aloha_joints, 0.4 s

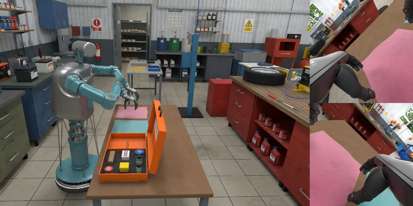R joints 77 21 -81 114 32 -98 85, 486 -34 887, 1 0 -100, 100 -2 1, 70, tips 15 4 124, 21 89 126, 4 89 126. L joints 86 53 -90 126 40 -76 79, 490 188 889, 1 0 -100, -100 2 -1, 70, tips 15 -4 125, 21 -90 125, 4 -89 125. Torso joints 259. Base. Camera 592 -1813 1580, 5 94 -34, 100 -5 3
[1.502, 0.924, -1.575, 2.199, 0.699, -1.326, 1.370, 0.73, 0.015, -0.004, 0.125, 0.021, -0.090, 0.125, 0.004, -0.089, 0.125, 1.336, 0.370, -1.411, 1.991, 0.564, -1.704, 1.484, 0.73, 0.015, 0.004, 0.124, 0.021, 0.089, 0.126, 0.004, 0.089, 0.126, 0.259, 0.000, 0.000, 0.000]

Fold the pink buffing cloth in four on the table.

[1.366, 0.865, -1.661, 2.097, 0.501, -1.227, 1.448, 0.74, 0.016, -0.004, 0.125, 0.021, -0.090, 0.125, 0.004, -0.090, 0.125, 1.232, 0.351, -1.518, 1.879, 0.421, -1.564, 1.523, 0.74, 0.015, 0.004, 0.124, 0.021, 0.090, 0.125, 0.004, 0.089, 0.126, 0.260, 0.000, 0.000, 0.000]
